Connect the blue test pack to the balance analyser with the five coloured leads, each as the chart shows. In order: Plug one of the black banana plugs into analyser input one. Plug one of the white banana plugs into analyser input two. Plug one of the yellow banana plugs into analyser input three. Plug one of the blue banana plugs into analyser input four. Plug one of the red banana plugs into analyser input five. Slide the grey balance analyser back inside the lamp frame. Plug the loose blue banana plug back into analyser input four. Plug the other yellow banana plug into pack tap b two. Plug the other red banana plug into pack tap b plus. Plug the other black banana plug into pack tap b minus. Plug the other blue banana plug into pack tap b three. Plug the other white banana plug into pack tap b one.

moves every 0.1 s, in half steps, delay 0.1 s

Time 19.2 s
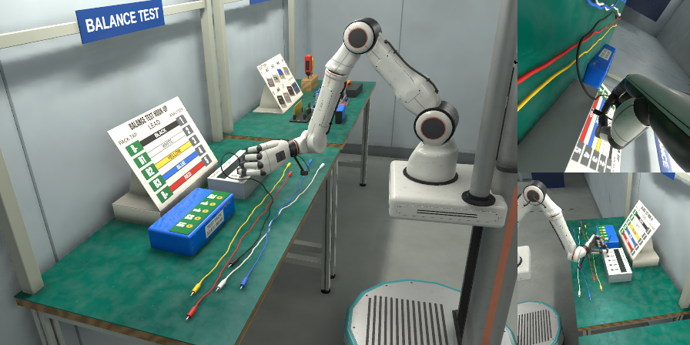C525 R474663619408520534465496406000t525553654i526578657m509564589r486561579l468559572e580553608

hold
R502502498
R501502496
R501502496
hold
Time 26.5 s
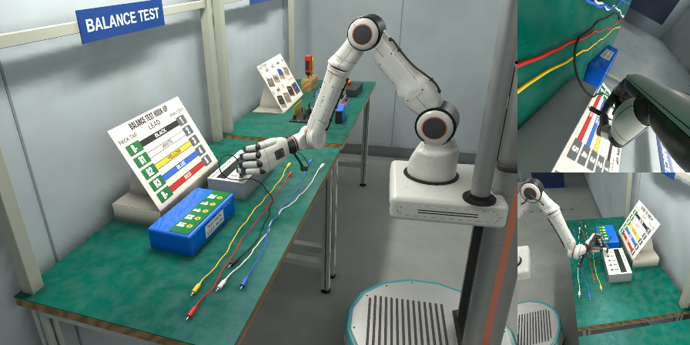C525 R473662619409521534465502406000t524557654i526577657m509562598r486558587l470556579e582550606

hold
R508536497t502507496i502490495m500500499r500500498l500501499
R510536496
R512536496t502508496i502489495m500500498r500501498l500501498
R514536498
Rt502510495i502488494m500500498r500501498
R510526498
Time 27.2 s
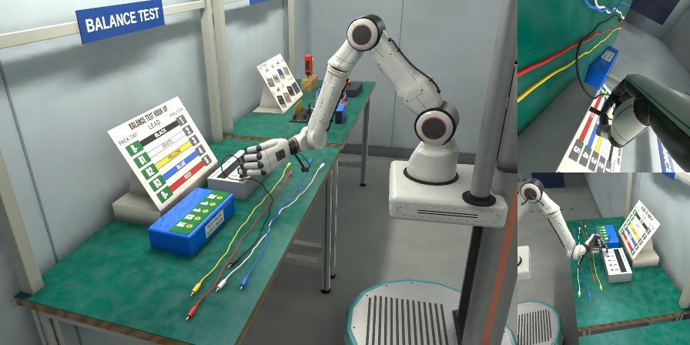C525 R474663618409522534465502406000t524557654i526577657m509562595r486559585l469558577e582551606

Rt502511494i502487493m500501498l501500499
R508526499
Rt503512493i503486492r500501498l501500499
hold
R508524499i503485492m500500499l500500499
R508514497t502507495i502491494m500499502r500499502l501500501
R508504497t501497499i500502497m499500503r499500505l500500504
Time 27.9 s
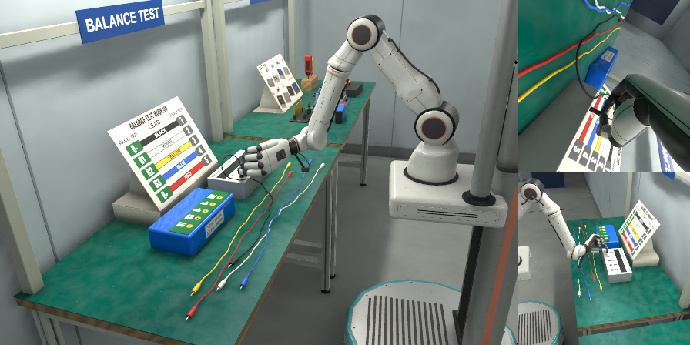C525 R474663618409522534465502406000t524557655i526576657m510563594r486560583l469558575e582550606

R506500497t501490500i499510499m499497507r500498508l500499505
R506498497t501489501i499511500m500496507r500500506
Rt500491501i499510502m500498506r500500503l500500502
R504494499t499497500i499503500r500500503l500500502
R516488489500498500500m500501502l501500502
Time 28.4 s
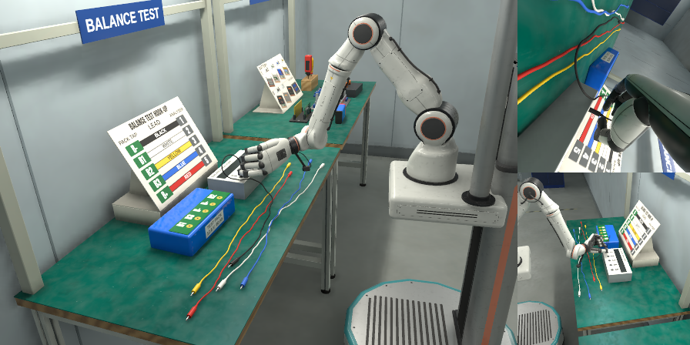C525 R475663618409523534466503406007t524546655i525588657m509560603r486559591l469557581e583549605

R531480477500492500500t500501500i500499500m500501502r500499502l501500502
R534478460498482500500i500499500r500499501l501499502
R528480447496474499500m500502502r500499501
R524486437495466497500
R526490433495462495500
